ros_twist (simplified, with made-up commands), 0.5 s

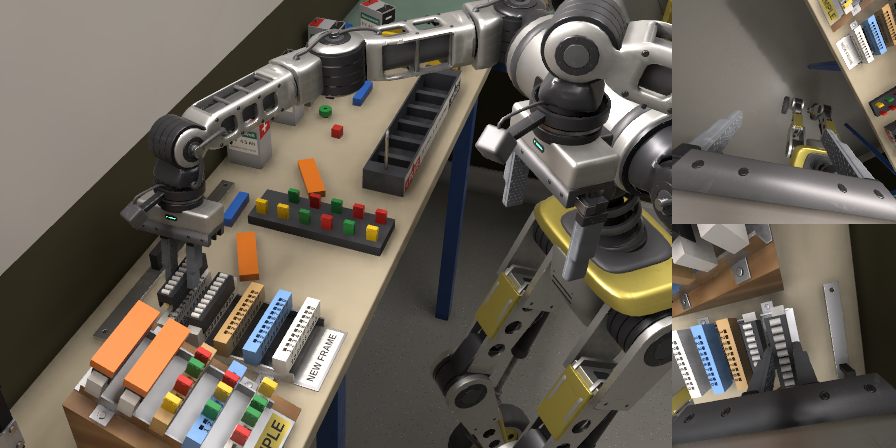R 635 -75 949, 13 17 -98, 77 -64 -1, 24. L 298 272 1221, 0 0 -100, 0 -100 0, 110. Base. Camera 688 782 1735, -24 -73 -64, -95 32 0

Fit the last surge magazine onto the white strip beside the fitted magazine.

right_twist: {linear: {x: 0.001, y: 0.002, z: -0.009}, angular: {x: 0.00, y: 0.00, z: 0.00}}
right_gripper: {position: 0.000}
left_twist: {linear: {x: 0.000, y: 0.000, z: 0.000}, angular: {x: 0.00, y: 0.00, z: 0.00}}
left_gripper: {position: 0.110}
cmd_vel: {linear: {x: 0.000, y: 0.000}, angular: {z: 0.000}}
